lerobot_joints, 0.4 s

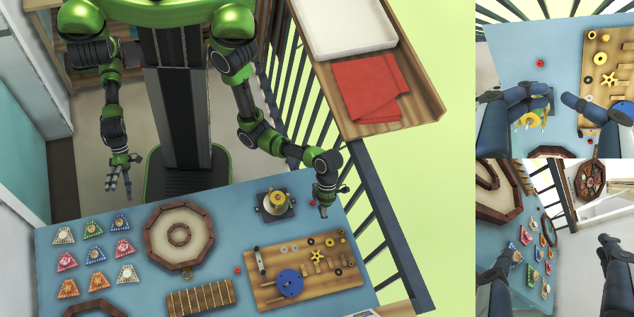R joints -10 -45 138 7 -49 12, 391 -167 154, 99 7 -14, 16 -25 95, 126, tips 0 -75 146, 12 74 147, -12 74 147. L joints 49 13 112 23 -95 146, 415 549 146, -7 0 -100, 99 12 -7, 16, tips 0 17 129, 12 -16 130, -12 -16 130. Torso joints 683. Base. Camera 1009 216 1674, -45 2 -89, -1 100 3
{"right_j1.pos": -10.3, "right_j2.pos": -45.3, "right_j3.pos": 137.7, "right_j4.pos": 7.2, "right_j5.pos": -49.3, "right_j6.pos": 11.9, "right_grip.pos": 100, "right_thumb_x.pos": 0.0, "right_thumb_y.pos": -74.9, "right_thumb_z.pos": 145.6, "right_index_x.pos": 11.5, "right_index_y.pos": 73.7, "right_index_z.pos": 146.7, "right_middle_x.pos": -11.5, "right_middle_y.pos": 73.7, "right_middle_z.pos": 146.7, "left_j1.pos": 48.5, "left_j2.pos": 12.8, "left_j3.pos": 112.1, "left_j4.pos": 22.8, "left_j5.pos": -95.3, "left_j6.pos": 146.2, "left_grip.pos": 13, "left_thumb_x.pos": 0.0, "left_thumb_y.pos": 16.9, "left_thumb_z.pos": 129.3, "left_index_x.pos": 11.5, "left_index_y.pos": -16.3, "left_index_z.pos": 130.4, "left_middle_x.pos": -11.5, "left_middle_y.pos": -15.6, "left_middle_z.pos": 130.4, "t1.pos": 683.1, "forward.pos": 0.0, "left.pos": 0.0, "turn_left.pos": 0.0}

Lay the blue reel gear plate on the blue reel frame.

{"right_j1.pos": -9.9, "right_j2.pos": -45.4, "right_j3.pos": 137.7, "right_j4.pos": 7.7, "right_j5.pos": -49.1, "right_j6.pos": 11.3, "right_grip.pos": 100, "right_thumb_x.pos": 0.0, "right_thumb_y.pos": -74.8, "right_thumb_z.pos": 145.6, "right_index_x.pos": 11.5, "right_index_y.pos": 73.6, "right_index_z.pos": 146.8, "right_middle_x.pos": -11.5, "right_middle_y.pos": 73.6, "right_middle_z.pos": 146.8, "left_j1.pos": 48.4, "left_j2.pos": 12.6, "left_j3.pos": 112.5, "left_j4.pos": 22.7, "left_j5.pos": -95.4, "left_j6.pos": 146.3, "left_grip.pos": 13, "left_thumb_x.pos": 0.0, "left_thumb_y.pos": 16.8, "left_thumb_z.pos": 129.2, "left_index_x.pos": 11.5, "left_index_y.pos": -16.1, "left_index_z.pos": 130.3, "left_middle_x.pos": -11.5, "left_middle_y.pos": -15.9, "left_middle_z.pos": 130.3, "t1.pos": 683.1, "forward.pos": 22.7, "left.pos": -64.4, "turn_left.pos": -7.6}
